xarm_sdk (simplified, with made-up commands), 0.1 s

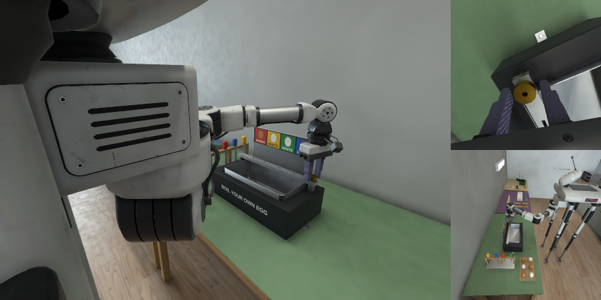R 791 49 945, 0 0 -100, -97 23 0, 37. Base. Camera 138 -251 1275, 61 72 -33, 76 -65 -1
arm.set_servo_cartesian([790.8, 49.2, 945.4, 179.7, 0.2, -103.3])
arm.set_gripper_position(289)
base.move(0.0, 0.0, 0.0)

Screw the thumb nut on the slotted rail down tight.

arm.set_servo_cartesian([790.9, 48.9, 945.4, 179.8, 0.2, -94.3])
base.move(-0.1, 0.1, 0.0)
